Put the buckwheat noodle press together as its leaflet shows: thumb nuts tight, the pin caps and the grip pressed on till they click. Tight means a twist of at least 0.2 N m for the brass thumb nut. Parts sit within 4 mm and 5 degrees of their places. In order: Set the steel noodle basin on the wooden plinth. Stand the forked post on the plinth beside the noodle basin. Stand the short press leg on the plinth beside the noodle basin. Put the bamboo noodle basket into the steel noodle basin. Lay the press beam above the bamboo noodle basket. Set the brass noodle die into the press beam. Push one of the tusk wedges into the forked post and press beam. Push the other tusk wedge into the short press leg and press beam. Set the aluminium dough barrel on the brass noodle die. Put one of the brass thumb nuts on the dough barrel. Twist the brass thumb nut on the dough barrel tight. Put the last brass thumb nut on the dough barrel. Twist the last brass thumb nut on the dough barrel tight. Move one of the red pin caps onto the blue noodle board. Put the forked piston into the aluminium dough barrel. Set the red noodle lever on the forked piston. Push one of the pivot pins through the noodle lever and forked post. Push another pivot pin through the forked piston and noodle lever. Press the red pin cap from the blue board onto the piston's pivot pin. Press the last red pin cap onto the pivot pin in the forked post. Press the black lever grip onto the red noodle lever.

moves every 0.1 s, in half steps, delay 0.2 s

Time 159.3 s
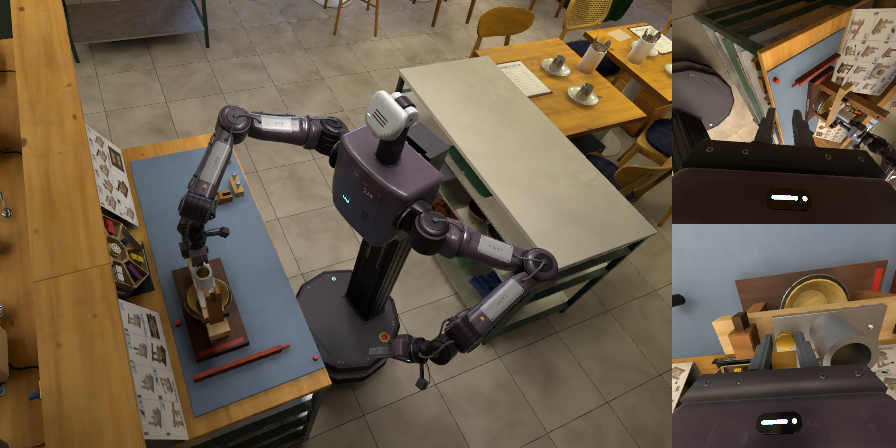C552 R436827448500600500552500415032e457738516 L572822383430569518428432486023e672754423

R500498502500426500484
R500498504500450500500
R499498504500484500500
R499498506500530500500
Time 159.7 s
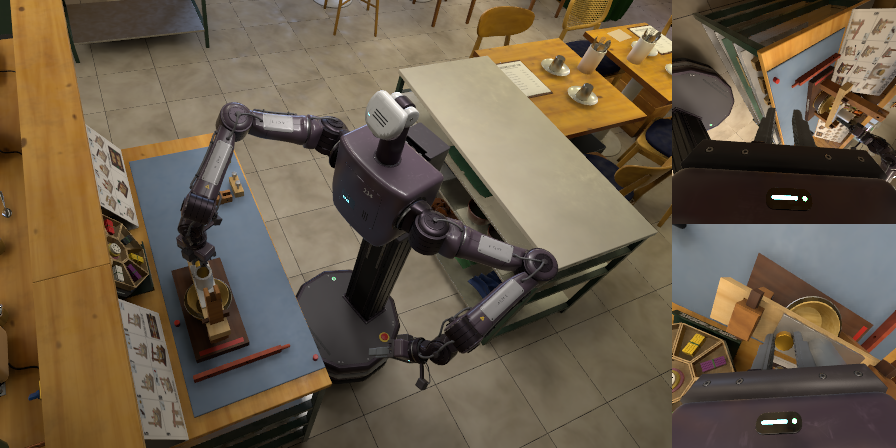C552 R437827448500600500590500457025e458734516 L572822383430569518428432486023e672754423

R499498506500566500500
R499498506500580500500e498512498
R499498504500582500500
R499498504500582500500
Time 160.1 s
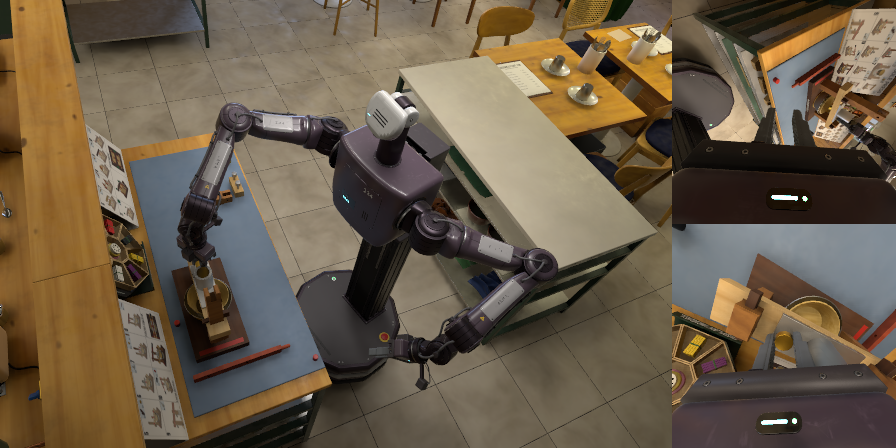C552 R437827448500600500575500434025e458736516 L572822383430569518428432486023e672754423

R499498506500576500500
R499498506500550500500
hold
hold
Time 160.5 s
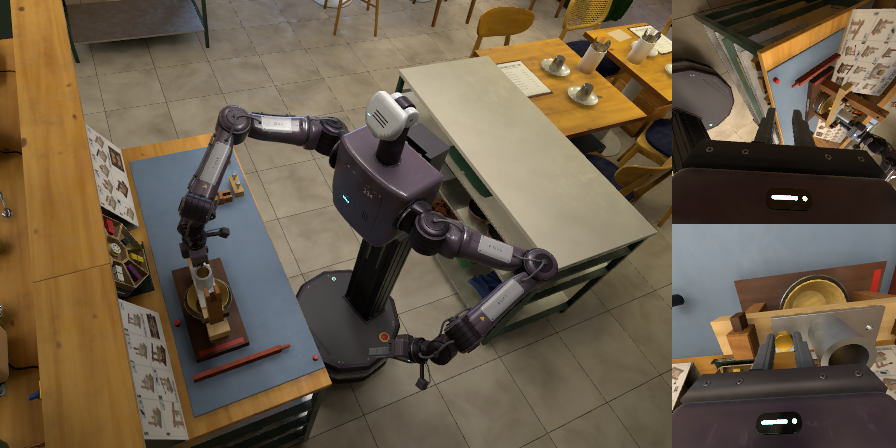C552 R437827448500600500529500404025e457740517 L572822383430569518428432486023e672754423

hold
R499498504500502500510
R499498504500502500507
hold
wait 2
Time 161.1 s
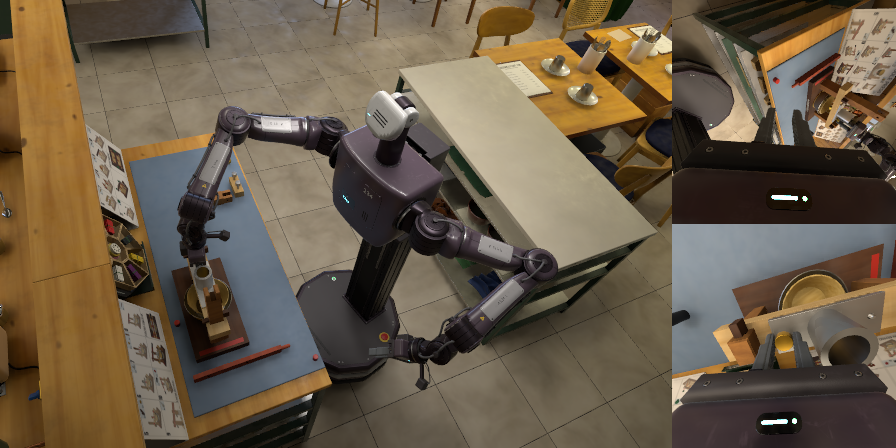C552 R437827448501600500525500403025e457740517 L572822383430569518428432486023e672754423

hold
R500500502500476502500e503490494
R500500502500432502500
R502498502500402500500
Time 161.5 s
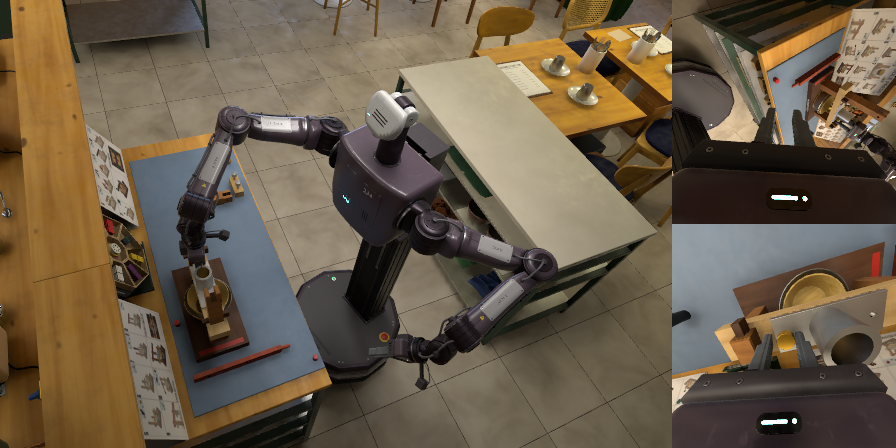C552 R436827448500600500532500405032e457739517 L571822383430569518428432486023e672754423

R502498502500394498500e507480489
R500498502500392500500
R500500502500392500500
R502500502500424500500
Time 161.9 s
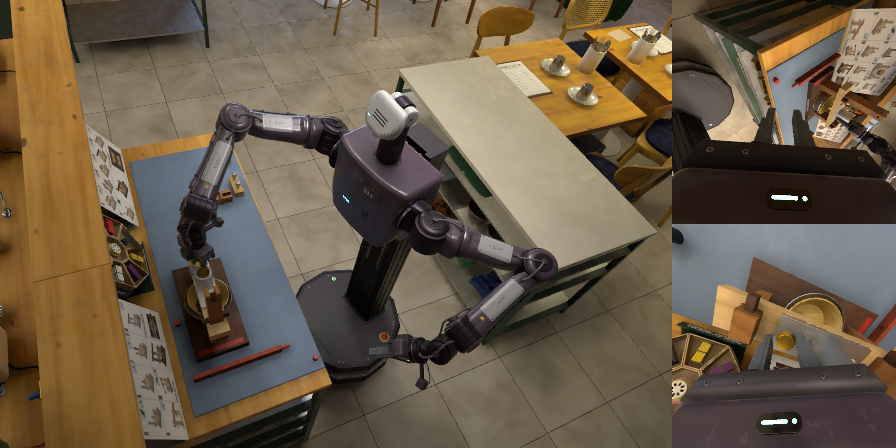C552 R436827448500600500590500456032e458734515 L572822383430569518428432486023e672754423

R500498504500480500500
R500498504500510500500
hold
hold
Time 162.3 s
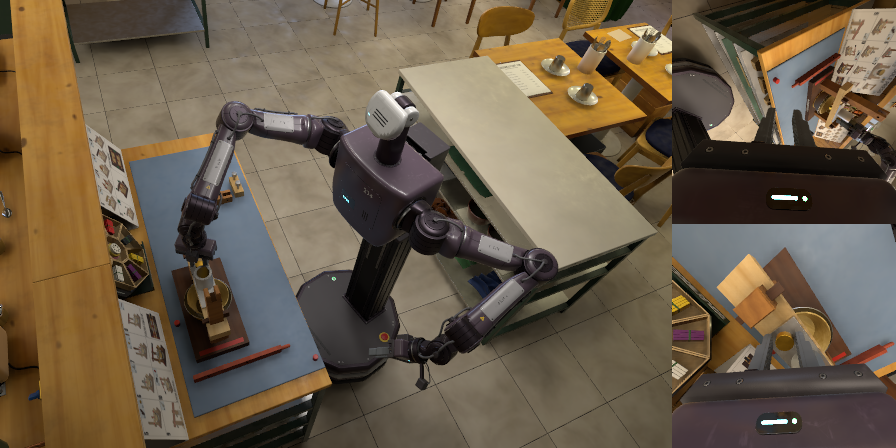C552 R437827448500600501599500483032e459733515 L572822383430569518428432486023e672754423

hold
R500498502498500500468
hold
hold
hold
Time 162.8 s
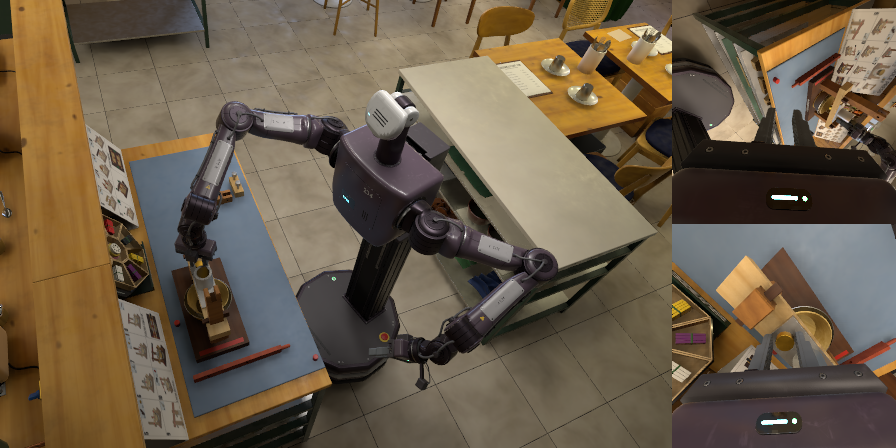C552 R437827448500600500598500482032e458733515 L572822383430569518428432486023e672754423

hold
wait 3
R499500504500512500500e503496492
R499500504500524500500
R499500504500528500500
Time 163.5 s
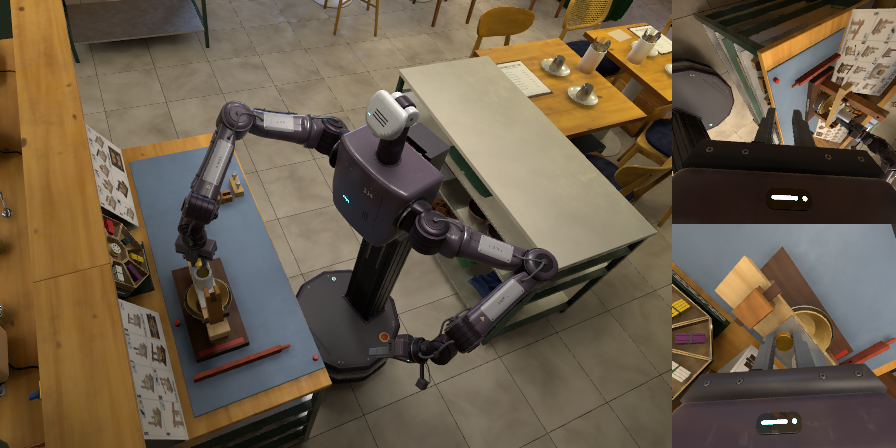C552 R437827448500600500598500481025e459733515 L572822383430569518428432486023e672754423

R500500502500490500500
hold
hold
hold
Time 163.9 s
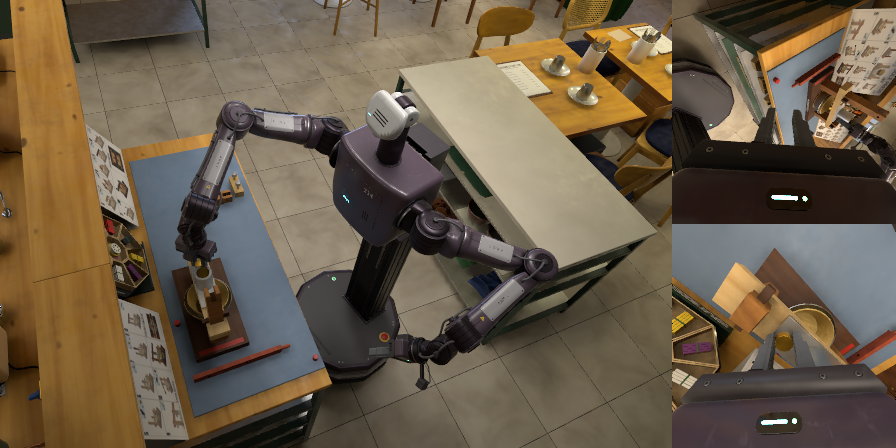C552 R437827448500600500597500477025e459733515 L572822383430569518428432486023e672754423

hold
R500500504500504500500
R500500504500508500500
R500500504500510500500
R500500504500510500500
R500500504500500500500
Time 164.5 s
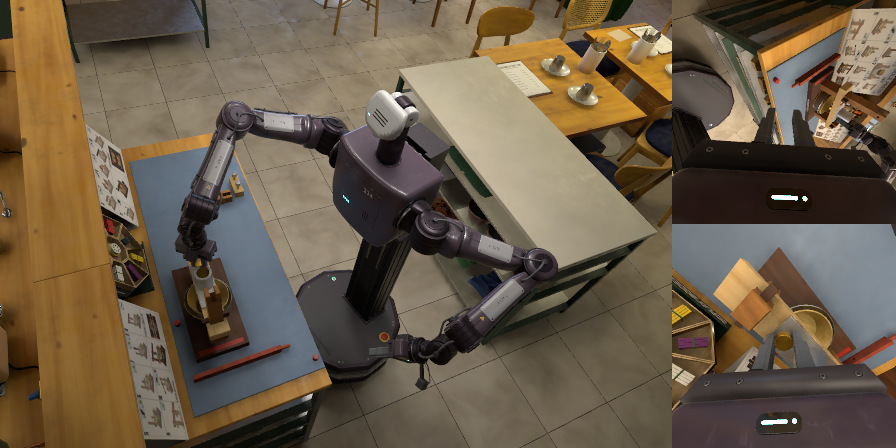C552 R437827448500600500597500475025e459733515 L572822383430569518428432486023e672754423

R500500502500490500500
R500500502500490500500
hold
hold
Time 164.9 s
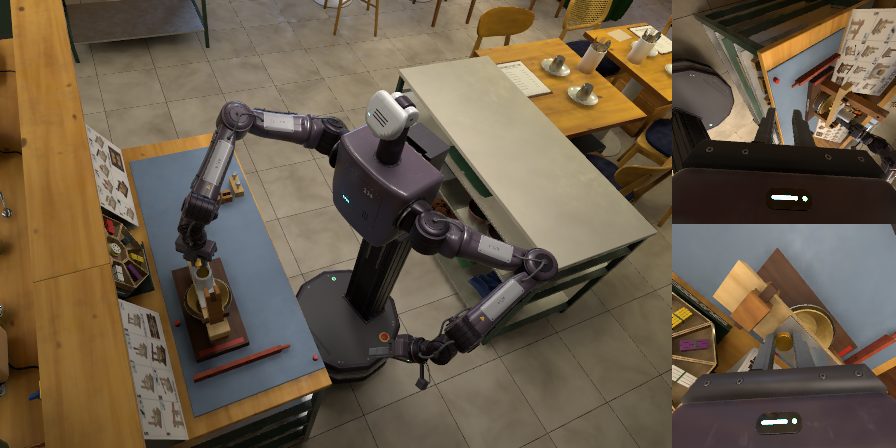C552 R437827448500600500597500477025e459733515 L572822383430569518428432486023e672754423

R500500502498504500500
R500500502498512500500
R500500504500516500500
R500500504500516500500
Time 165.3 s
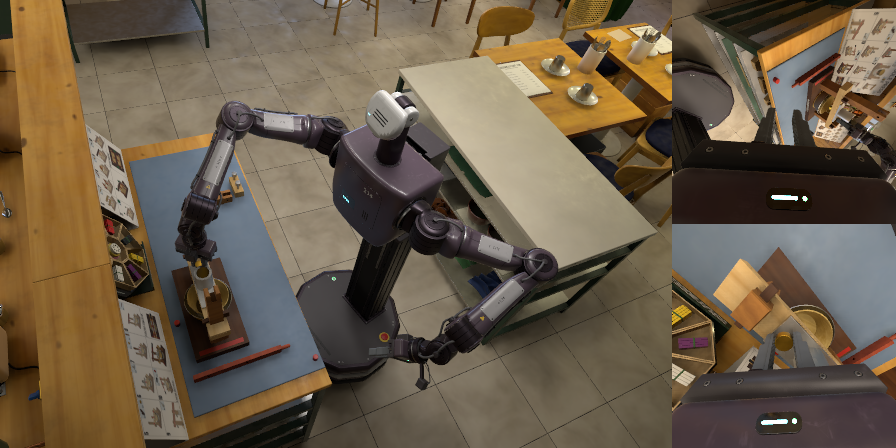C552 R437827448500600500597500474025e458734515 L572822383430569518428432486023e672754423

R500500502500512500500
hold
hold
hold
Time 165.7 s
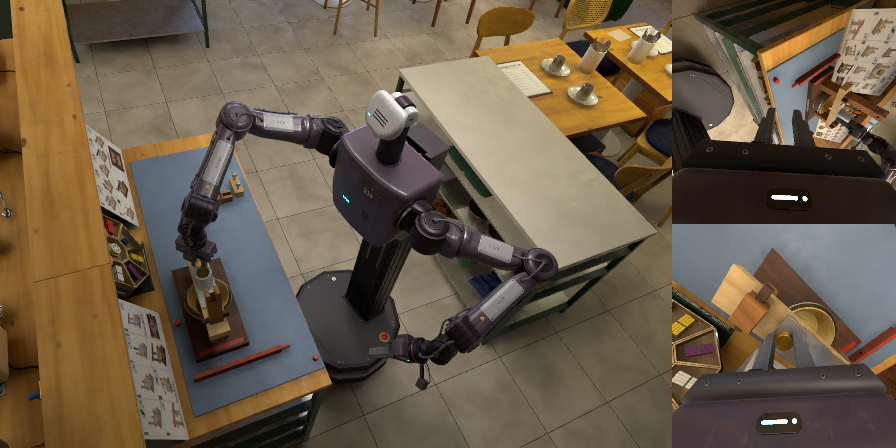C552 R437827448500600500594500467025e458734515 L572822383430569518428432486023e672754423

hold
R500498504500512500500
R500498504500524500500
R500500504500530500500
R500500502498530500500
R500500502498528500500e500502498
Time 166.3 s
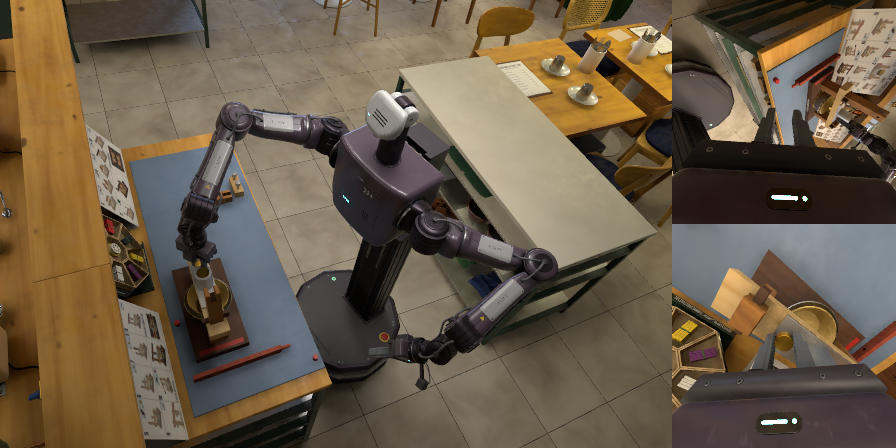C552 R437827448500600500590500457025e458735516 L572822383430569518428432486023e672754423

R500500504500528500500
R500500504500522500500
R500500504500514500500
R500500504500510500500
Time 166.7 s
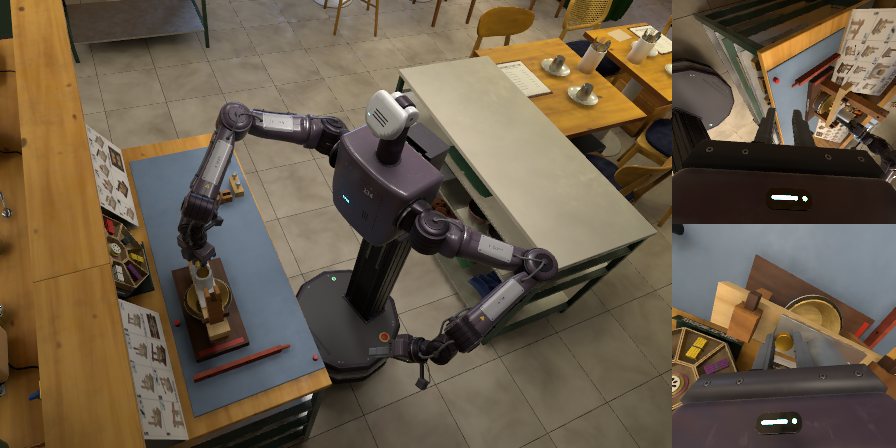C552 R437827448500600500580500439025e458735516 L572822383430569518428432486023e672754423

R500500504500510500500
R500500502500510500500
R498500502500512500500
R500500502500518500500
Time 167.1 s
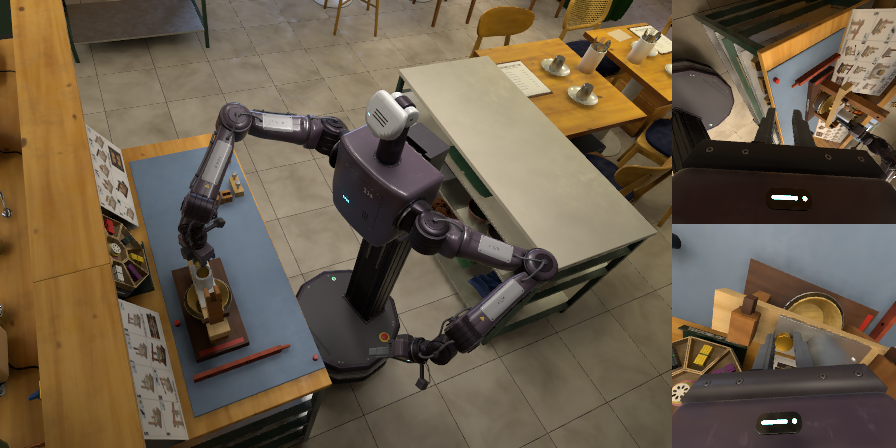C552 R437827448500600500575500434025e458736516 L572822383430569518428432486023e672754423

R500500504500524500500
R500500504500528500500
R500500504500530500500
R500500502498530500500
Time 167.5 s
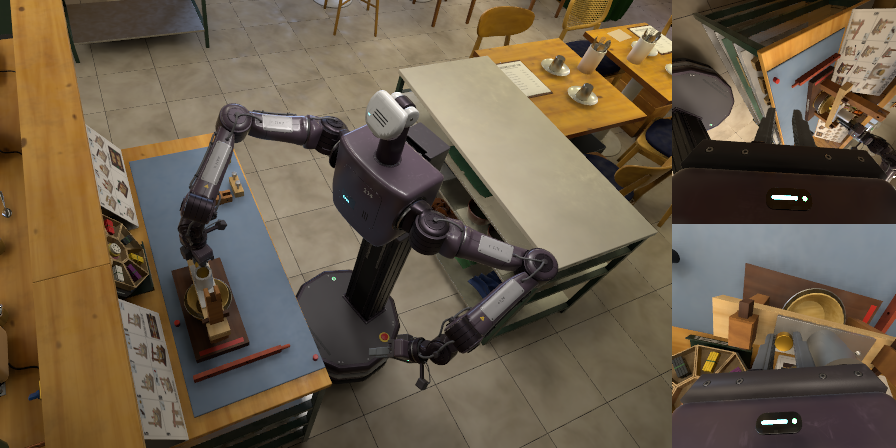C552 R437827448500600500565500424025e457737516 L572822383430569518428432486023e672754423

R500500502498530500500
R500500504500528500500
R500500504500528500500
R500500504500528500500e501498496
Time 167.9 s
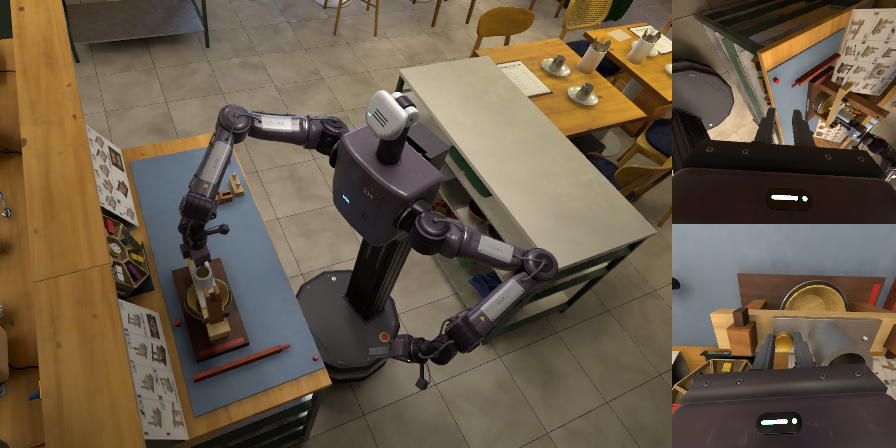C552 R437827448500600499547500412025e457739517 L572822383430569518428432486023e672754423

R500500504500526500500
R500500504500518500500
hold
hold
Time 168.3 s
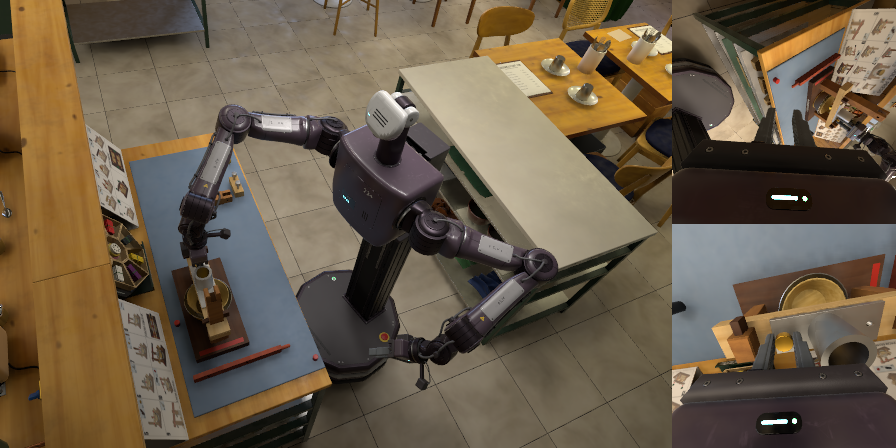C552 R437827448500600500530500405025e457739517 L572822383430569518428432486023e672754423

R499498504500502500510
R499498504500502500507
hold
hold
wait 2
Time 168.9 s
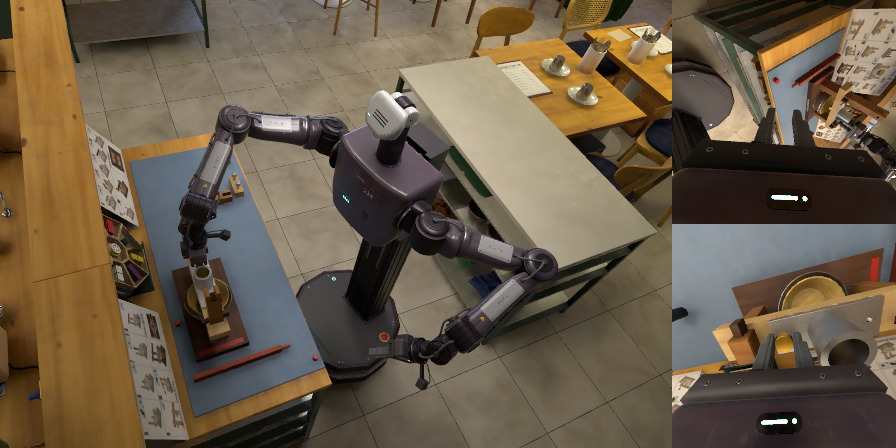C552 R437827448500600500528500404032e457739517 L572822383430569518428432486023e672754423

R502500500500492500500
R502500500500460500500
R500498502500428500500
R500498504500412500500
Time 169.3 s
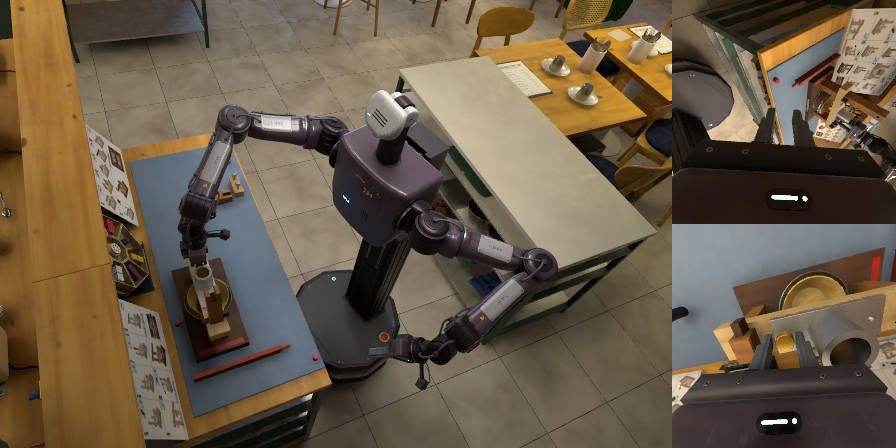C552 R437827448500600500534500406032e457738516 L572822383430569518428432486023e672754423

R500500504498410500500e505482493
R500498502498410500500
R500498502500408500500
R500498502500408500500
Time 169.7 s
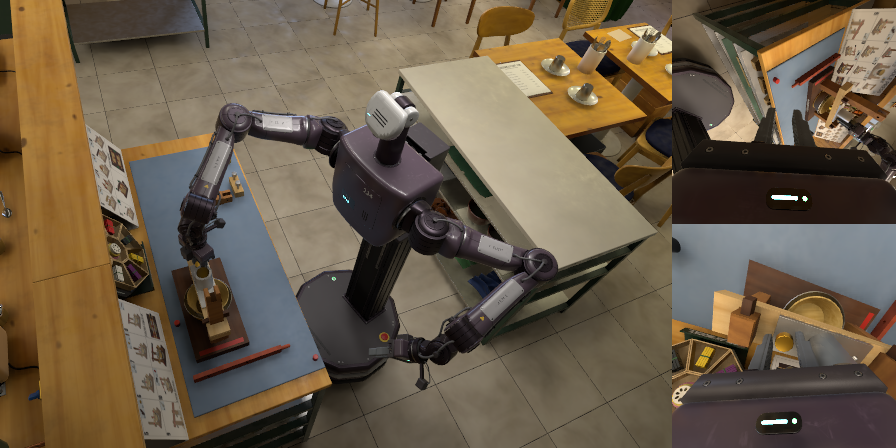C552 R437827448500600500585500447032e458734516 L572822383430569518428432486023e672754423

R498500502500416500500e509480489
R500498502500458500500
R500498504500502502500
R500500504500512500500
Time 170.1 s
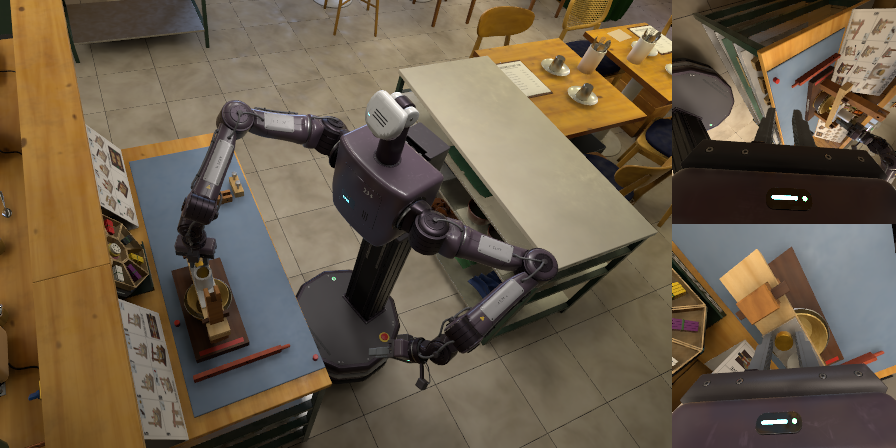C552 R437827448501600500600499508032e459731514 L572822383430569518428432486023e672754423

R500500504
hold
R500498502500502500468
hold
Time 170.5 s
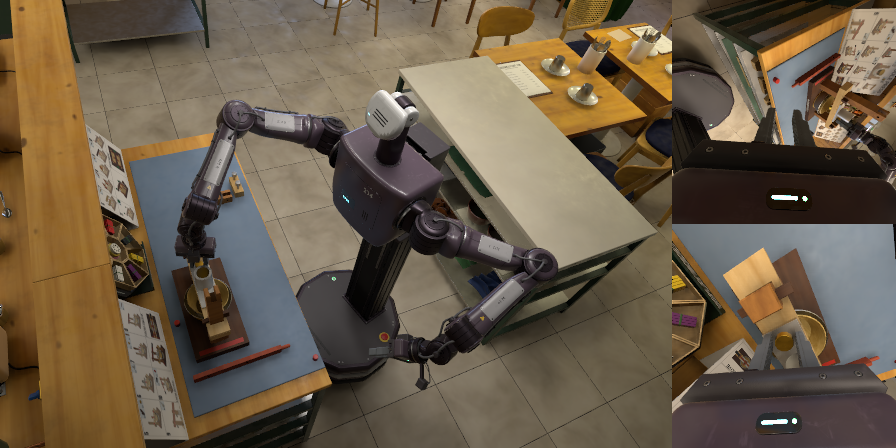C552 R437827448501600500600499503032e459731514 L572822383430569518428432486023e672754423

hold
hold
hold
hold
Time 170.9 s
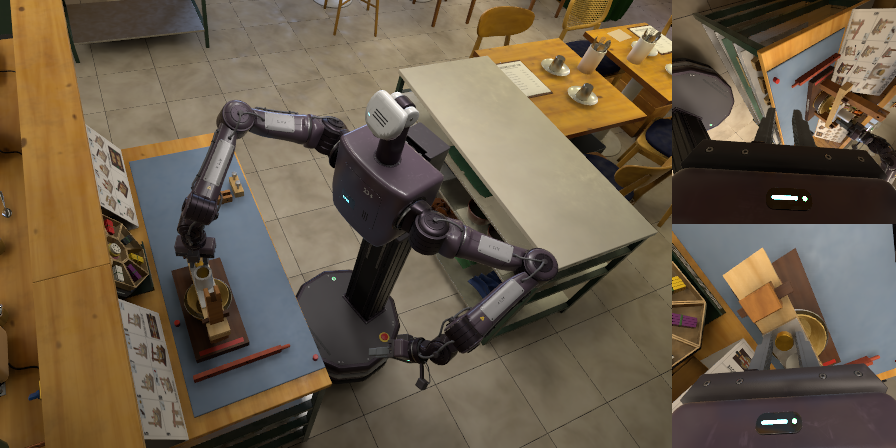C552 R437827448501600500600499502026e459731514 L572822383430569518428432486023e672754423

hold
hold
R500500504498510500500
R500500504498522500500
R500500504500528500500
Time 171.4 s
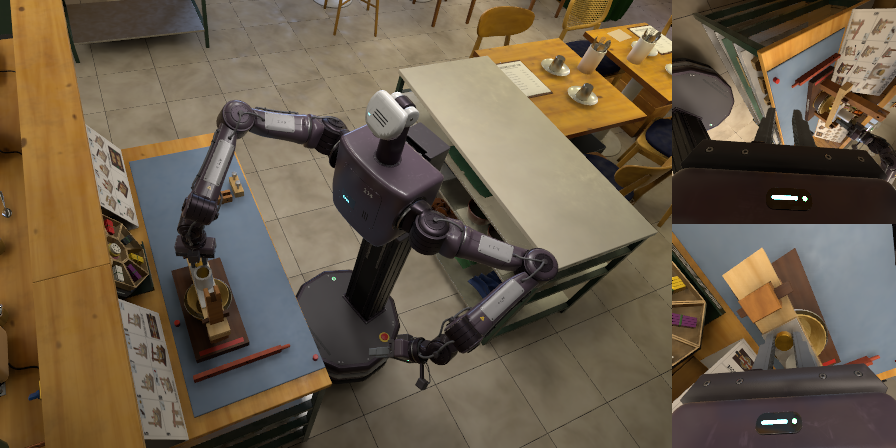C552 R437827448501600500600499500025e459732515 L572822383430569518428432486023e672754423

R500498502500492500500
hold
hold
hold
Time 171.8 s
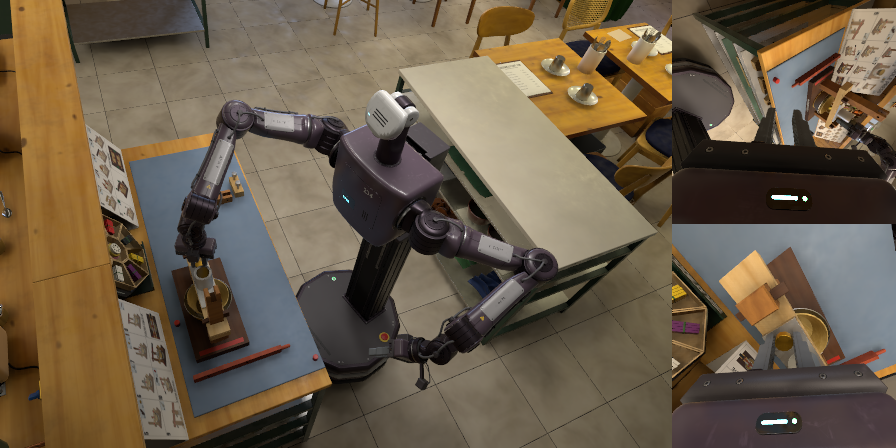C552 R437827448501600500600499497025e459732515 L572822383430569518428432486023e672754423

hold
R500498502500506500500
R500498502500514500500
R500498504500518500500
R500498504498520500500
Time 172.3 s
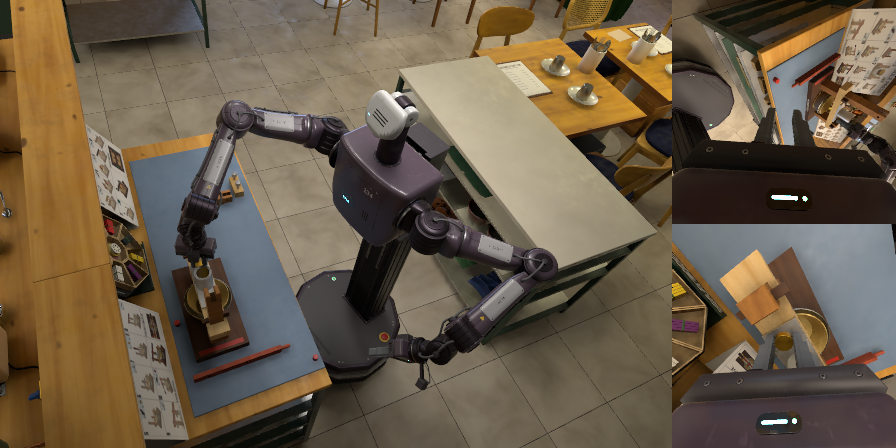C552 R437827448501600500600499493025e459732515 L572822383430569518428432486023e672754423

R500500504498520500500
R500500504500520500500
R500500504500516500500
R500500502500510500500
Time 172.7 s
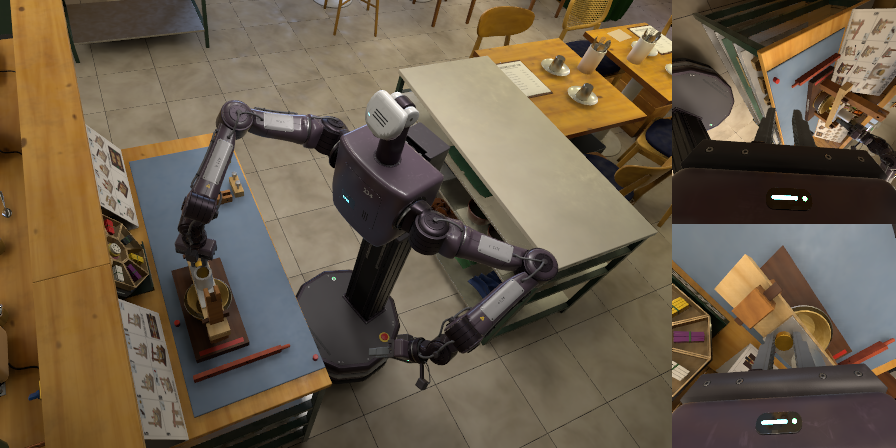C552 R437827448500600499598500480025e458733516 L572822383430569518428432486023e672754423

R500500502500508500500
R500500504500508500500
R500500504500508500500
R500500504500508500500
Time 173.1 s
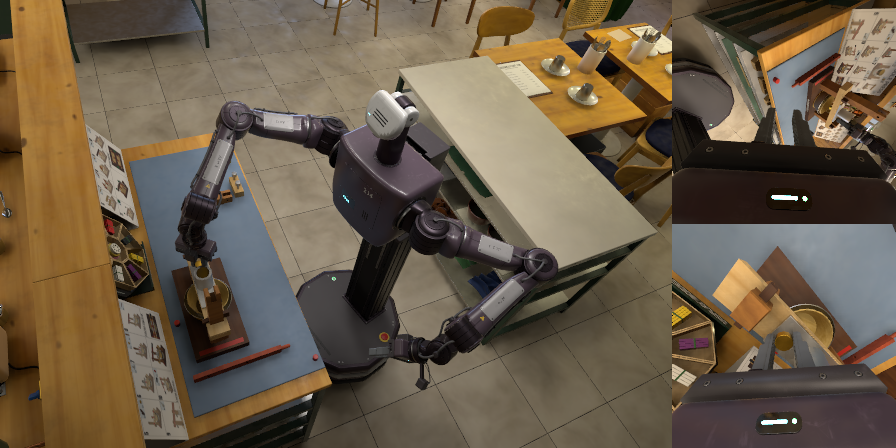C552 R437827448500600499597500474025e458734516 L572822383430569518428432486023e672754423

R500500504500514500500
R500500504500516500500
R500500502500512500500
hold
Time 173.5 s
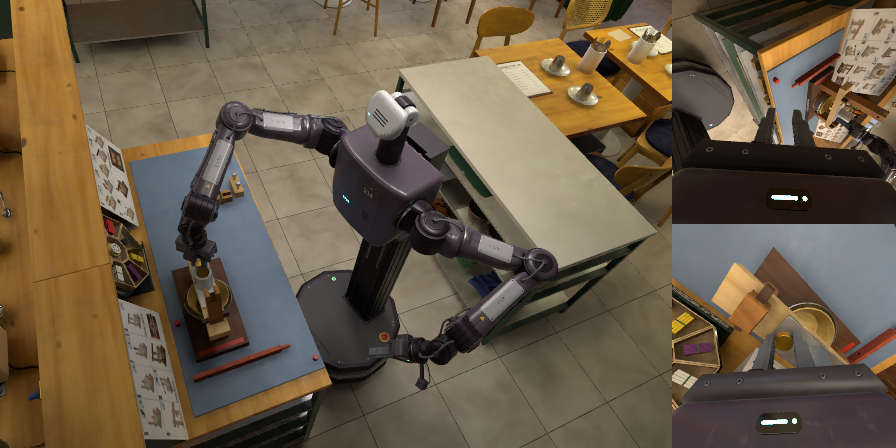C552 R437827448500600499594500466025e458734516 L572822383430569518428432486023e672754423

R500498502
hold
R500498502500500500512
hold
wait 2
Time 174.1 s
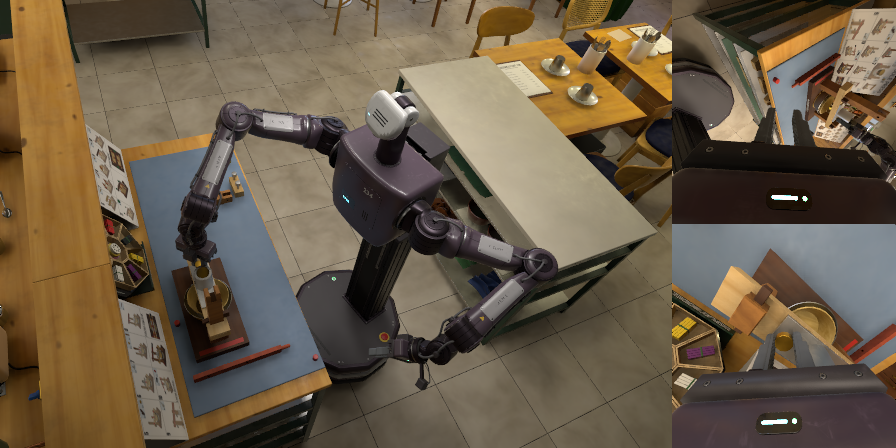C552 R437827448500600500593500464024e458735516 L572822383430569518428432486023e672754423

hold
hold
R500496504
R500474504e504486500
R500450504e508470503
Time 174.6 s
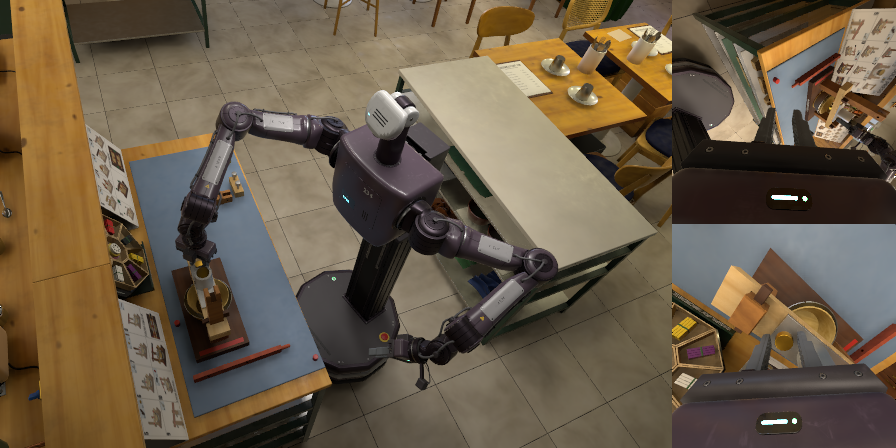C552 R437826448500600500593500464036e458734516 L572822383430569518428432486023e672754423

R500436504498500498500
R501434510498500496500e511464509
R498448531494496487500e508466529
R495470555489490475509
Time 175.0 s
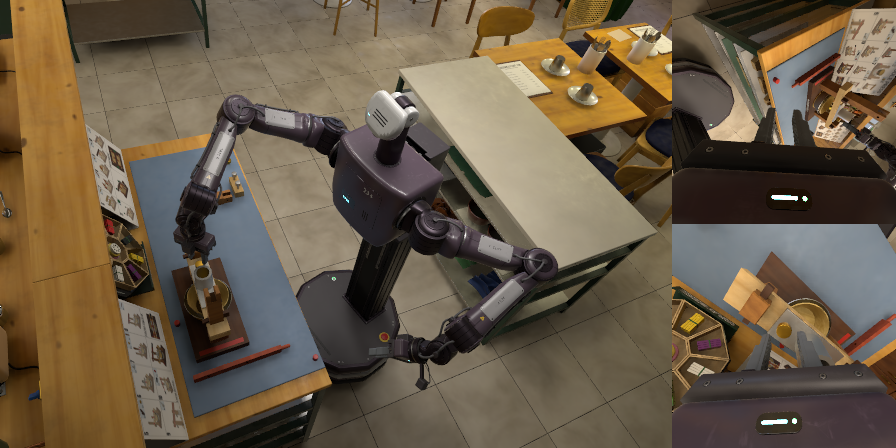C552 R437814448501600498593498464036e460727518 L572822383430569518428432486023e672754423

R488504582482490470500
R486530600480490468500
R489544606478492468500
R491546606476494473500
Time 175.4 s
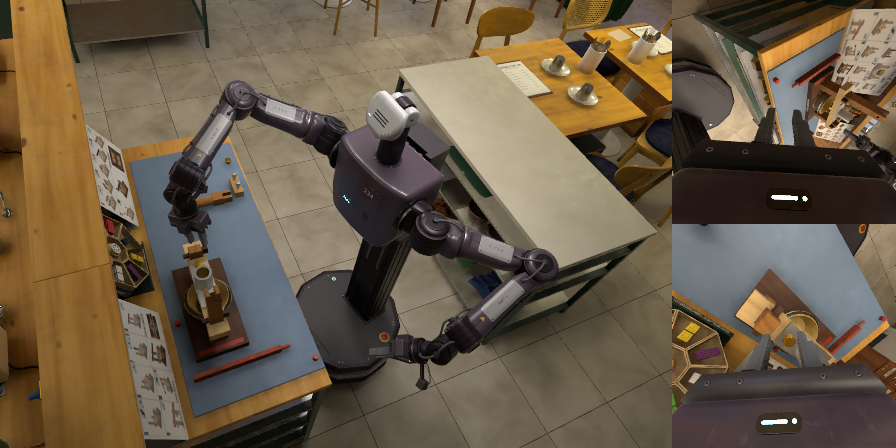C552 R435813464523597488593475473036e458729536 L572822383430569518428432486023e672754423

R493542606477498479500e509534586
R495540607478500485500
R495538607478500489500
R496536611481502492500e523546574
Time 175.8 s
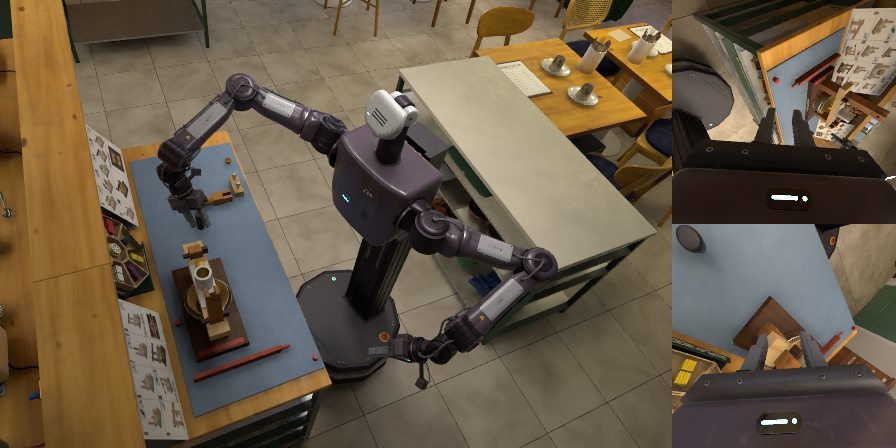C552 R432823488539588472587455482045e460738556 L571822383430569518428432486023e672754423

R496532613482504498500e533540570
R498530613484504502500e537534570
R500524613487504506500e540534564
R500524617491504509500e542532559
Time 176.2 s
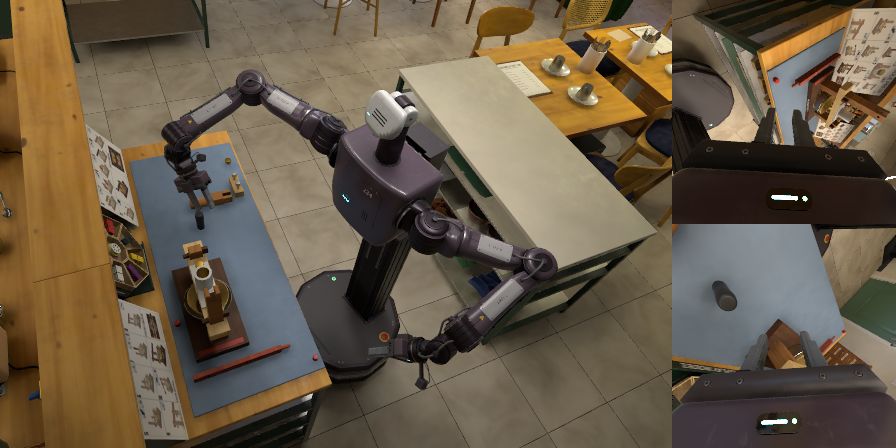C552 R431831513541581458586451487045e467747573 L571822383430569518428432486023e672754423

R500522617494500515500e545532553
R502518615498498516500
R503514602500498516500
R501510587502496516500
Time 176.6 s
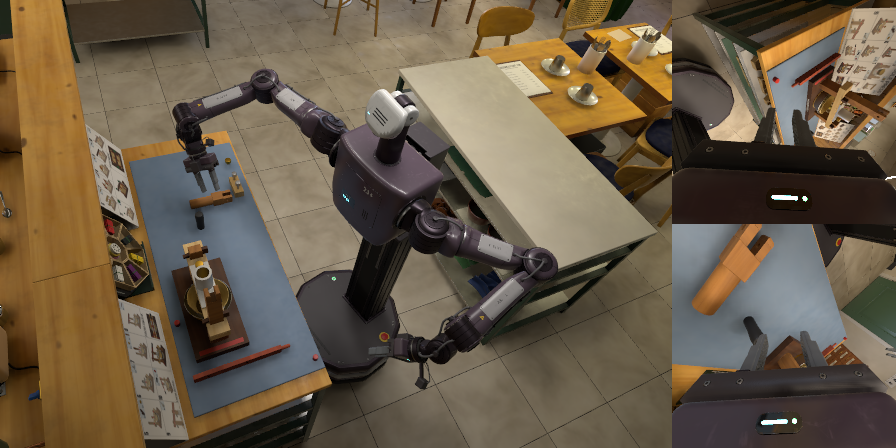C552 R431836539532582453590458489045e477754586 L571822383430569518428432486023e672754423

R500508583504494516500
R502510598506492517500e531490524
R504512614509488523500e535478526 Le500500500
R505512622511482525500e533470524
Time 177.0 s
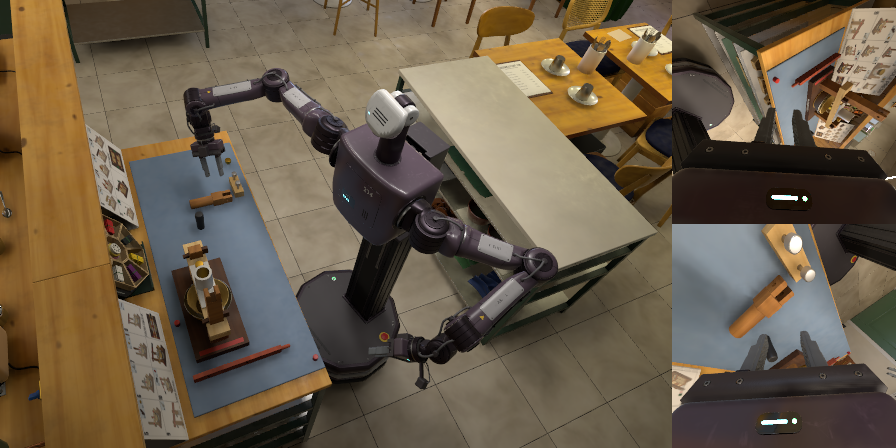C552 R431838559523587456595470492045e485755592 L571822383430569518428432486023e672754423

R505512624513478525500e527466519
R507516622517476524500e524464511
R506518614519474524500e521472509
R505522592516474518500
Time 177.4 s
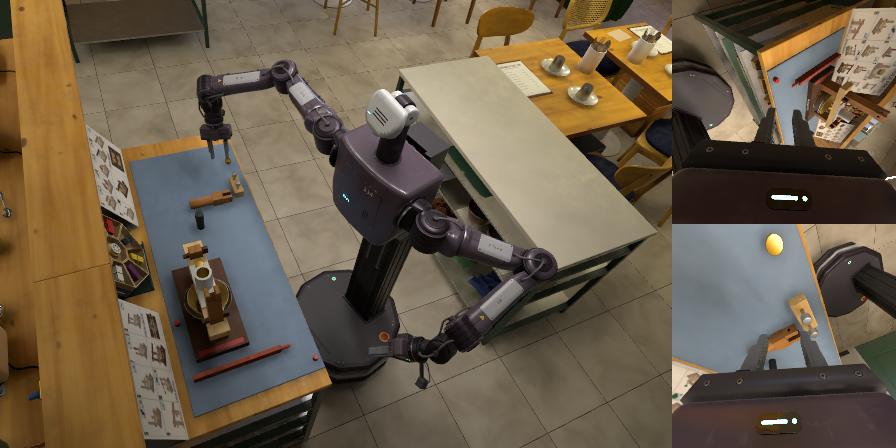C552 R432841587512594468599489506045e491748596 L571822384430569518428432486023e672754423

R505524572514476514500
R506528548511482511500
R505526528509488507500
R505514511504494503500
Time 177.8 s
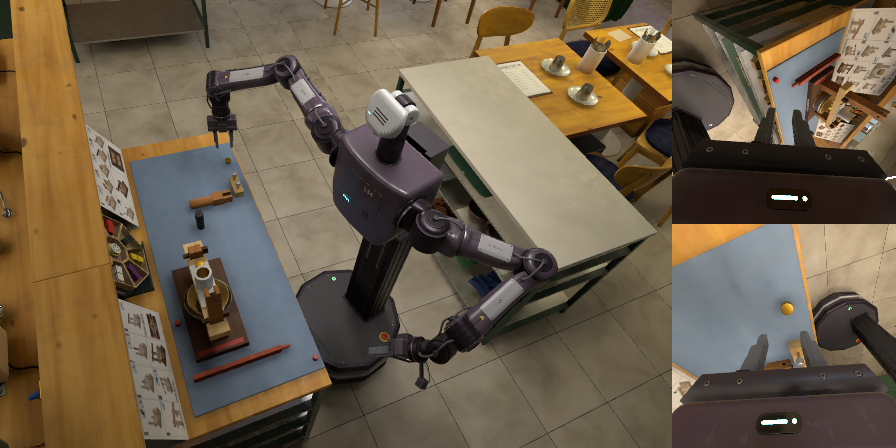C552 R432847603506598479597499523045e493746597 L571822383430569518428432486023e672754423

hold
R502498500
hold
hold
hold
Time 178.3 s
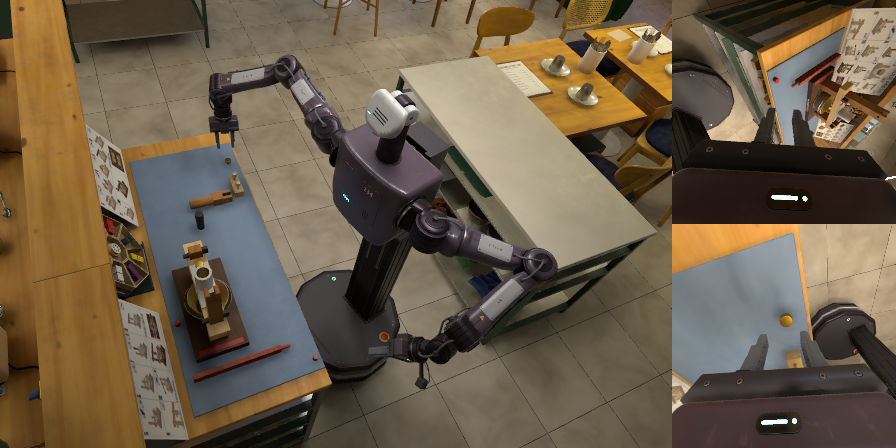C552 R432849605505598481597500525045e493746597 L571822383430569518428432486023e672754423

R504498498
R503498496
hold
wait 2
R508522497
